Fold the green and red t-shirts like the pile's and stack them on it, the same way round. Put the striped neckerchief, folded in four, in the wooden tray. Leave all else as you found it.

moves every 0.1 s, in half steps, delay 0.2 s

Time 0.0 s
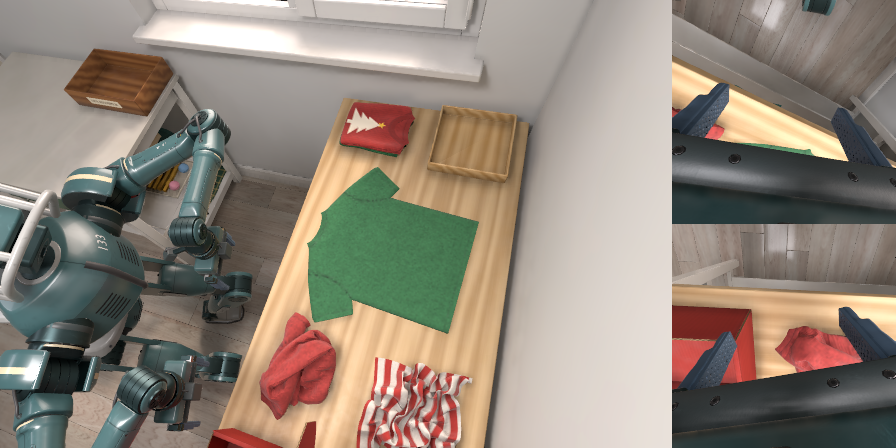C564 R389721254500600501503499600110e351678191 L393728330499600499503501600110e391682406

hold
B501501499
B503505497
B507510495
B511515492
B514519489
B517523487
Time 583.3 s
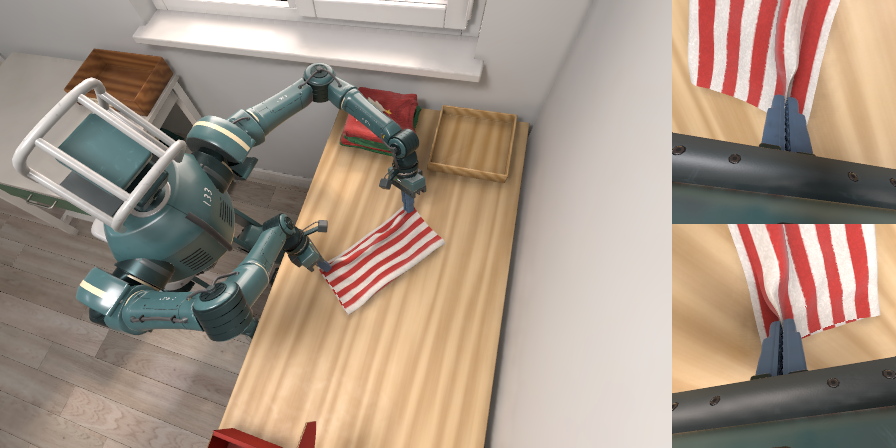C564 R454756335540590482548463421002e424662286 L515756376504591458445537574002e458697451

hold
R500498500503500502500 L500498500503500502500
R500494500508500506500 L500494500507502505500
R500490497511498508500 L500490500511502508500
R500488497515498510500 L500488500515502510500
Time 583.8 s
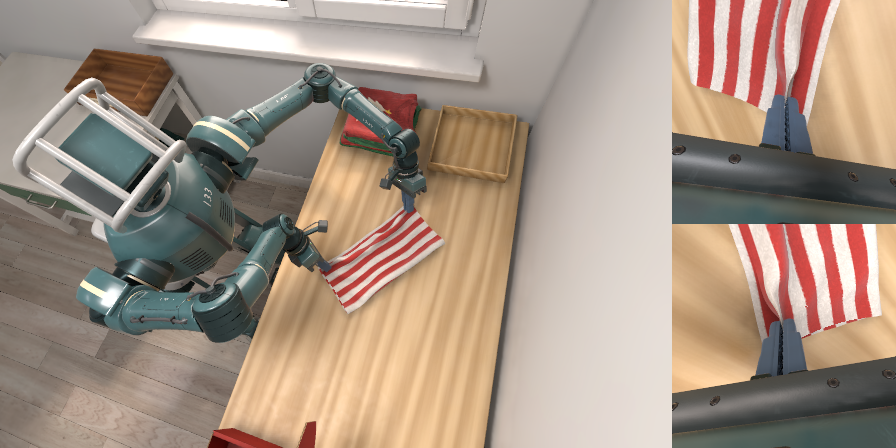C564 R454756335539591484549465420002e424662285 L515756376503591459444536575002e459697451

R501490498517498514500 L500488500518502513500
R500490500519498515500 L500490500521502515500
R501494498521496515500 L500492500521504515500
R500496500521496515500 L500494500521504515500
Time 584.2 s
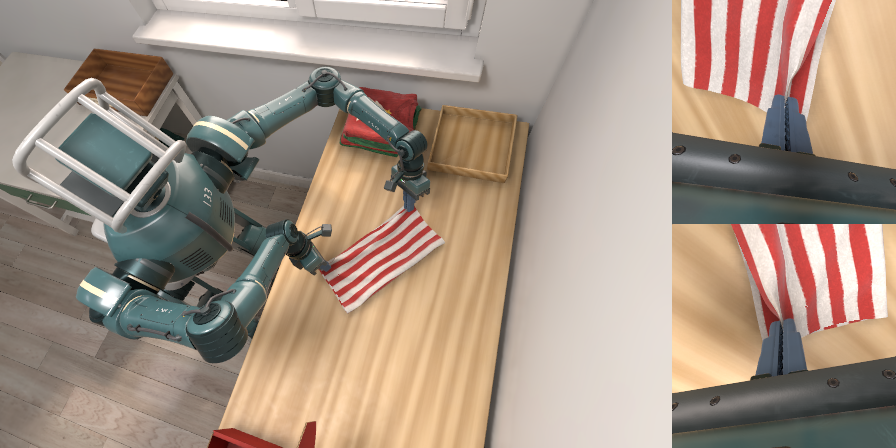C564 R454753335532595495552478418002e422663277 L515753376495595470443522579002e463697446

R500496500521498515500 L502494501522502513500
R500496500520498514500 L502496501521502512500e523490460
R500498500518498513500 L499498502518502513500
R500500500515498510500 L499500502515502510500
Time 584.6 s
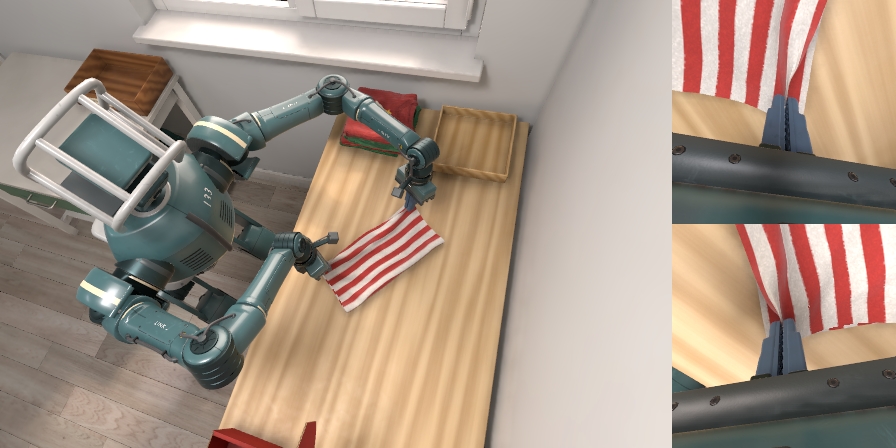C564 R454752335522597511555497417002e420667267 L515752376485598486444503583002e469696437

R500500500511498508500 L500500500511502508500
R498500499508498506500 L500498500508502506500
R497500500
hold
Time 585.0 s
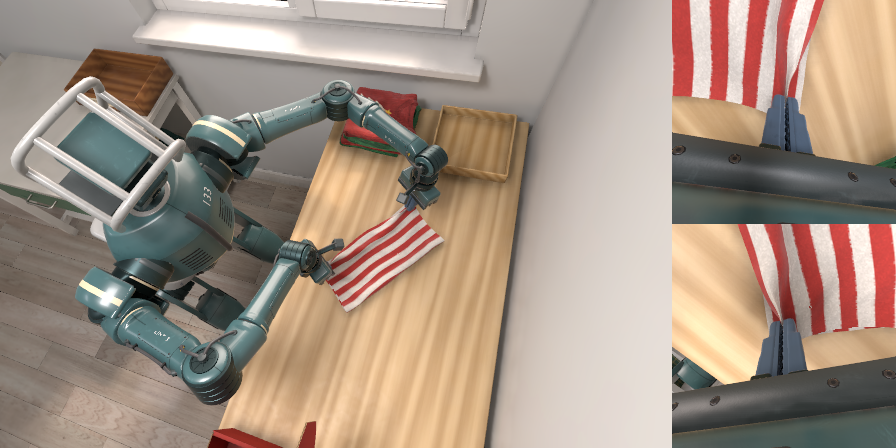C564 R454752335515597521556509418002e418671261 L515752376477597496445491583002e472695431

hold
hold
hold
R501504498 L501504498
R503508495 L505508496
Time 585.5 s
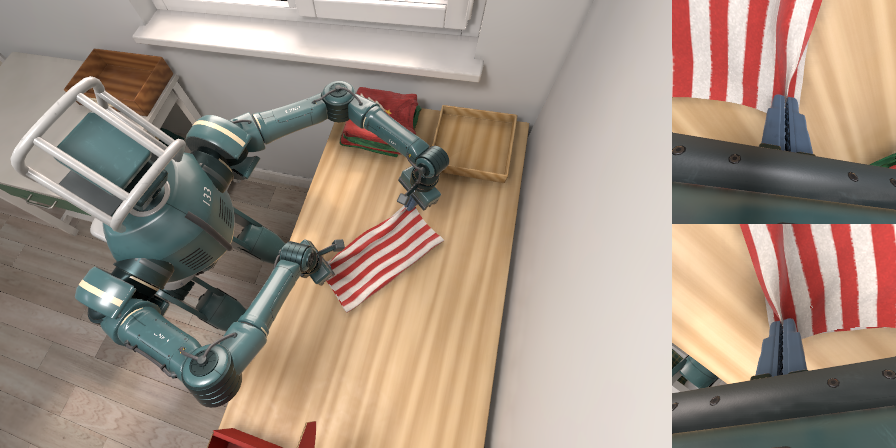C564 R454752335514596522557511418002e418671260 L515752376477597497446490583002e472694429

R506510495 L506510495
R506508495 L503508495
R503508495 L503508495
R502508497500500500510 L503508495501498498510
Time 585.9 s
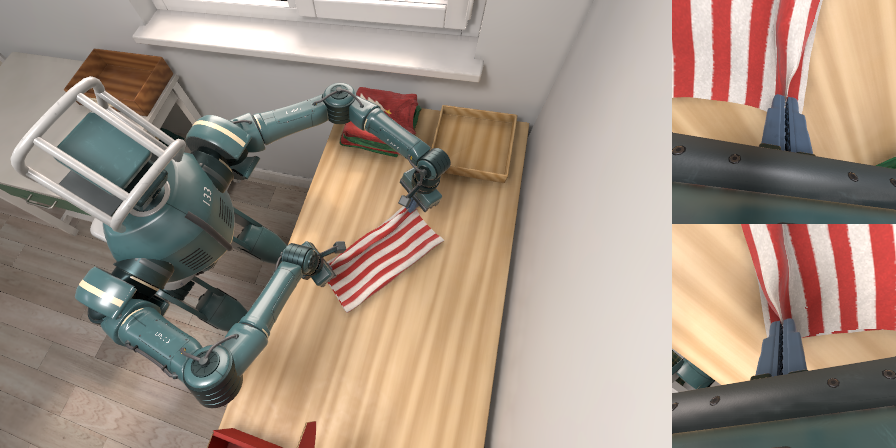C564 R455753334514596522557511418002e418672259 L516753375477597497446490583002e473695428

R500506500500500500507 L501506498501498498507
R497504505500500500508 L497502505500500500509
R495500507 L496500509
R495500507500500500513 L495500507500500500510
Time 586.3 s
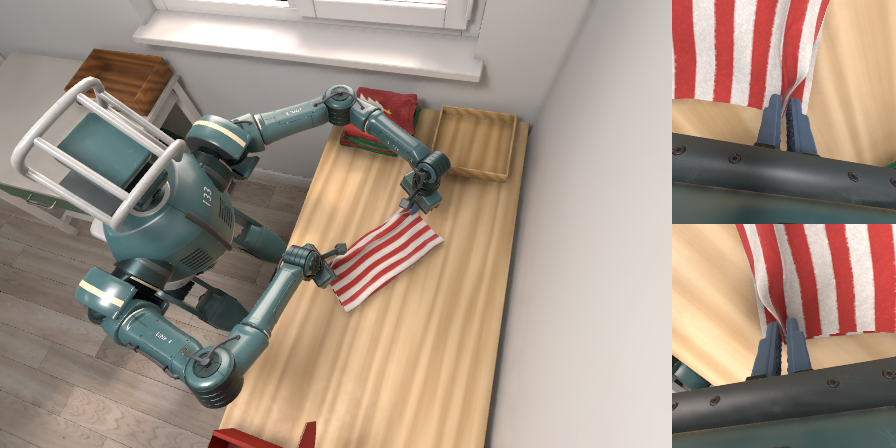C564 R455755334514596522557510418008e418673259 L516755375477597497445490583008e473696428

R495500507 L495500507
R494500508500500500507 L495500507500500500508
R495500507 L494500508
R495500507500500500508 L495500507500500500507
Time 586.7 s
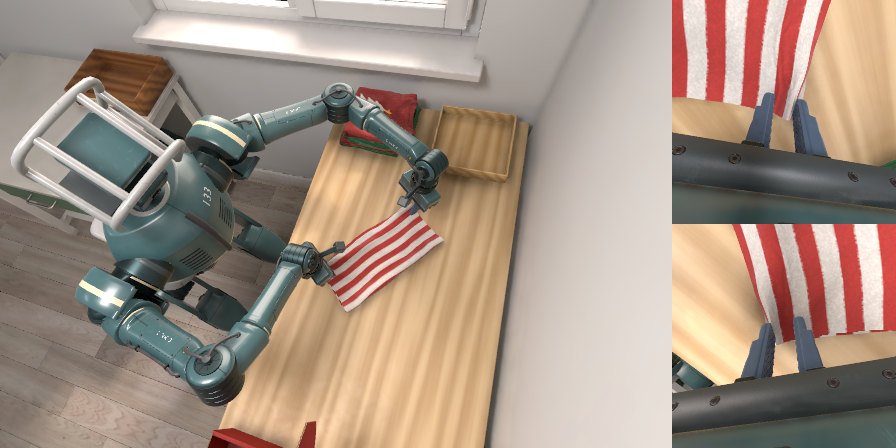C564 R454755335514597522557511418026e419673260 L515755377477597497445490583026e472696429

R495500507 L495500507
R495500507 L495500507
R497500505
R499498502 L499498502
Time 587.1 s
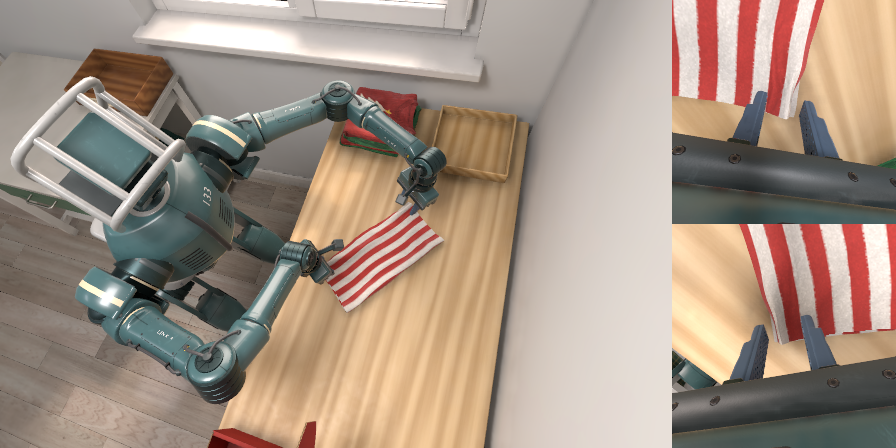C564 R453755337514597522556511418036e419673261 L514755378477597497445490583036e472696431

R500490500 L500492500
R500482500500500500503 L500482500500500500503
R500472500 L500470500
R500462500500500500505 L500462500
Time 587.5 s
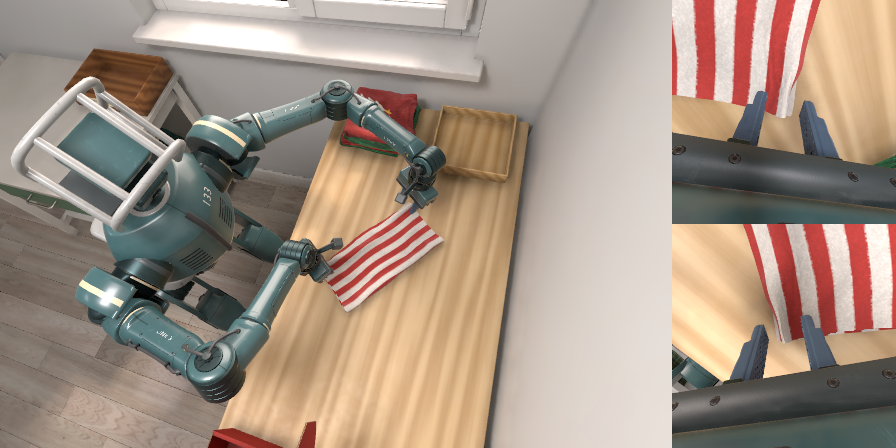C564 R453754337514597522557511418036e419673261 L514754378477597497445490583036e471695432

R500454500 L500456500
R500452500 L500452500500500500504
R500456500 L500456500
R500464500 L498464499
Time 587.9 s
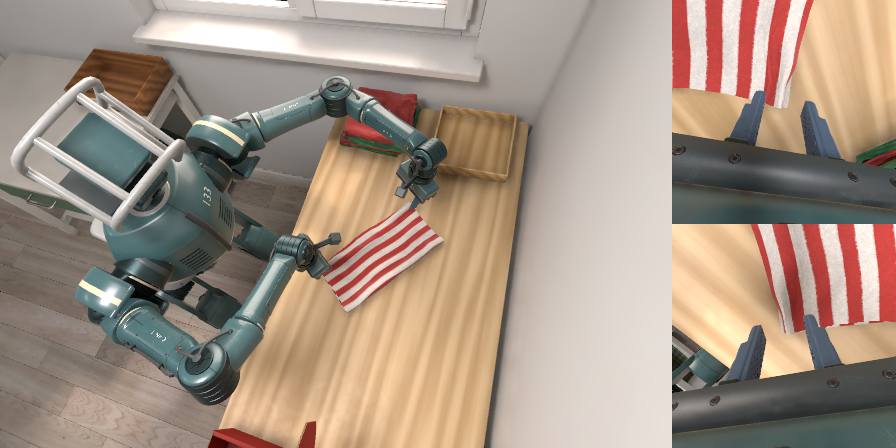C564 R453745337514596522557510418042e418669260 L514745378477597497445490583043e471693432

R500474500 L500472500
R500482500500500500503 L500480500
R500490500
hold
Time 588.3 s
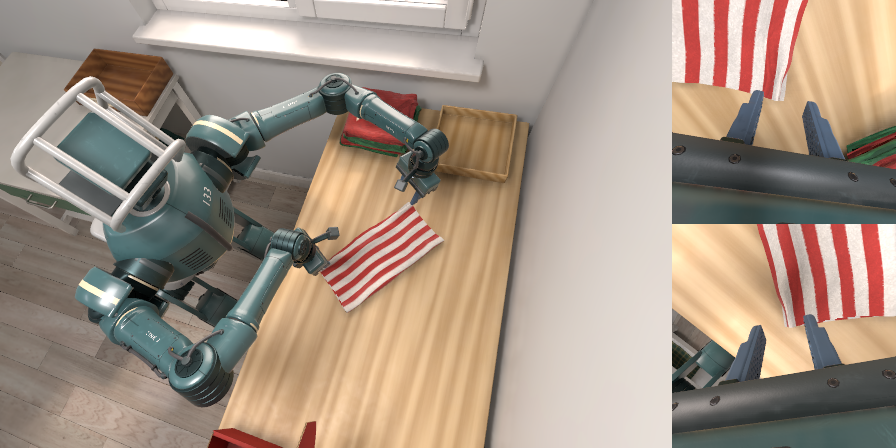C564 R453738337514596522557510418042e416665260 L514738379477597497445490583043e471690432

hold
hold
L500500500
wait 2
R505500493501494498500 L497498498500496500500
R507500486503488500500 L494496498500492500500
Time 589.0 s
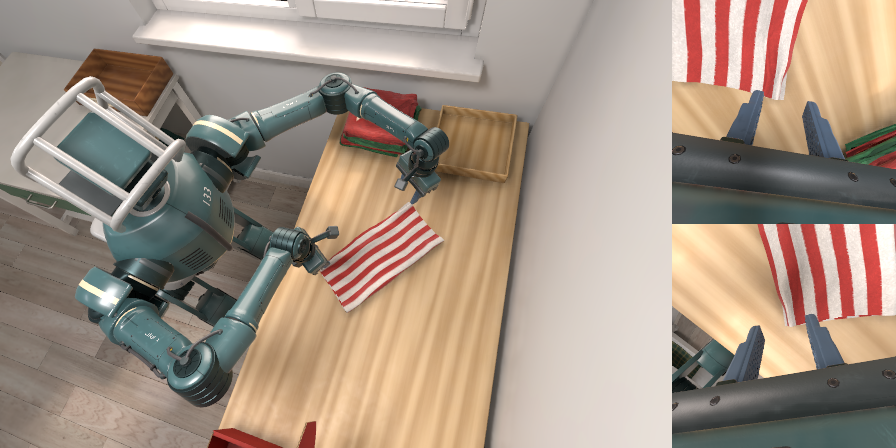C564 R453737337514597522557510418045e416665260 L514737378477597497445490583043e472690432

R510500478504484498500 L488496499501488498500
R511500474504478498500 L482494497501484498500
R515498469507474497500 L479494495501480498500
R516498467507470497500e489516480 L479494492501478498500e491492516
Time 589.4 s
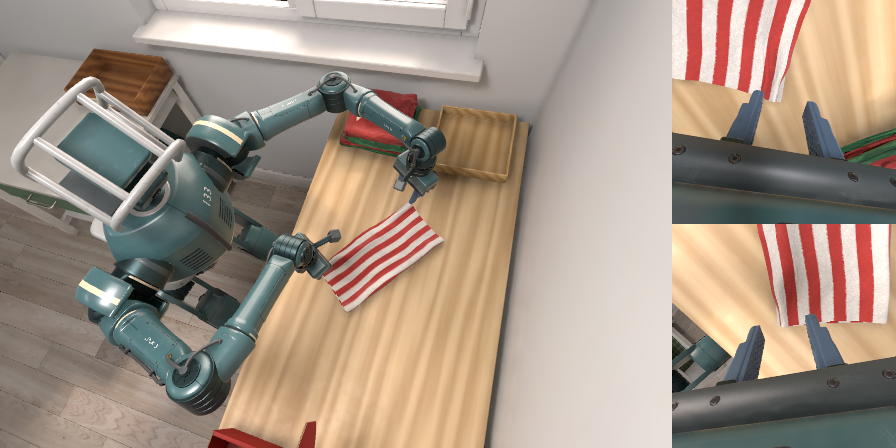C564 R454737334513596525564511424045e415667256 L512737378478598496440490579043e471690433

R516500467507470497500e483524469 L475494490503476500500
R515500469508470496500 L474494492503476500500
R515500469508470496500 L474496489501478498500
R515500471508468496500 L473498486501478498500
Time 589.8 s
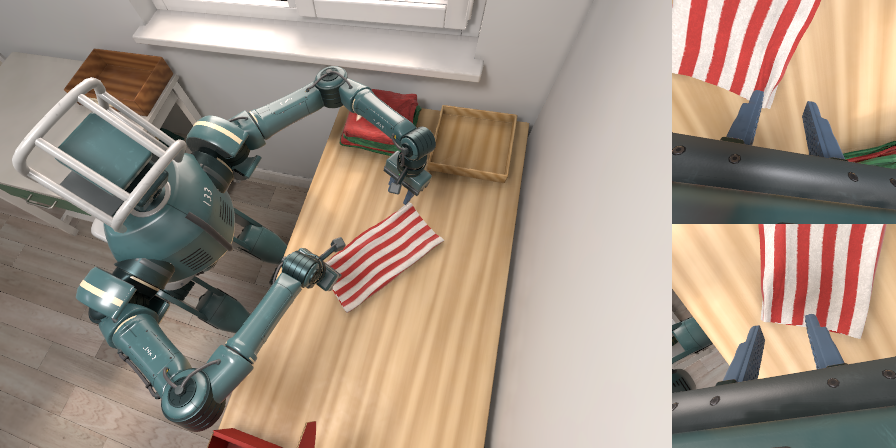C564 R458737327509594533579513440045e411671250 L507735377480598494427489567043e469688437

R513500475507468497500 L470498487501478498500
R511500474507470497500 L469498485501478498500
R512500476507470497500 L469498485503476500500
R510500478508470496500 L468498483503476500503
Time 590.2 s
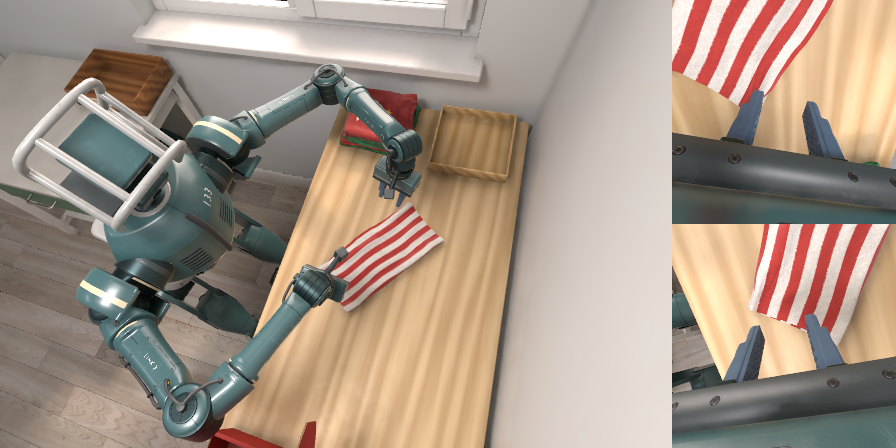C564 R461737321504592539591513461045e409678245 L501734374483598492417490555043e468688440

R508500481508468496500 L468498483501478498500
R509500484507468497500 L467500482501478498500
R508502489507470497500 L467500482501476498500
R507502490507472497500 L465500480503474500500
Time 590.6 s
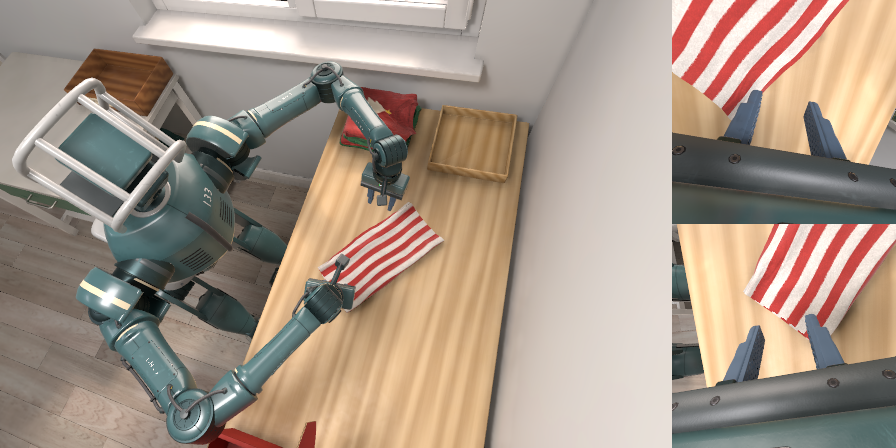C564 R463737317497589545598512483045e408683243 L494734371485599491409490539046e466688441

R505504489505476496500 L462500478503472500500
R504506491505478496503 L458502476502470497500
R504512491505478496500 L455504474502470497500
R505514493506478499500 L453506472501468498500e504492491
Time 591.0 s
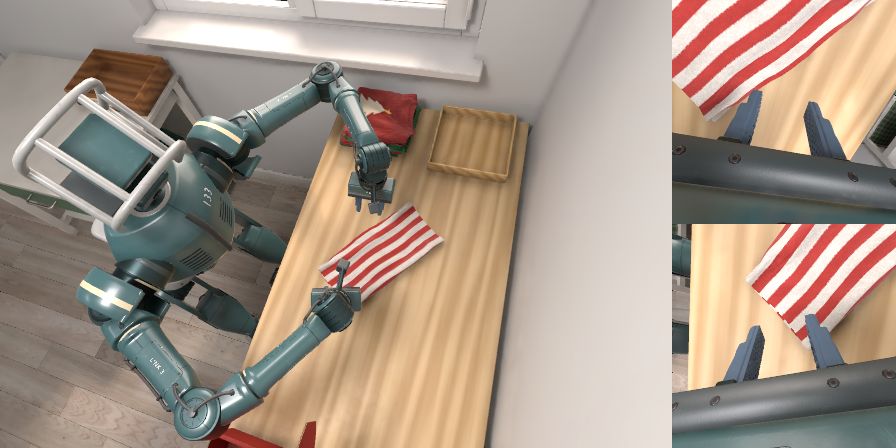C564 R464737314490588547599510503045e409687244 L486734366488599491403490520046e466688442

R505516493506478499500 L450506470503468500500
R503518495505478496500 L450506467504468498500
R503518492505478496500 L449508465504468498500
R502518494504478498500 L449510465501468498500
